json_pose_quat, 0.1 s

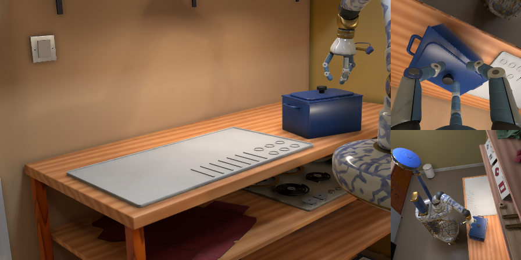R 478 -339 210, 14 -2 -99, 17 99 0, 46, tips 0 -31 147, 27 16 147, -27 16 147. Base. Camera -547 1294 505, 72 -65 -25, -67 -74 -4
{"arm": {"position": [0.478, -0.339, 0.210], "rotation": [0.073, 0.086, 0.994, -0.005], "gripper": 0.046, "thumb": [0.000, -0.031, 0.147], "index": [0.027, 0.016, 0.147], "middle": [-0.027, 0.016, 0.147]}, "base": [0.000, 0.000, 0.000]}

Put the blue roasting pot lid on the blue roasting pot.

{"arm": {"position": [0.427, -0.339, 0.214], "rotation": [0.091, 0.086, 0.992, 0.003], "gripper": 0.047}}
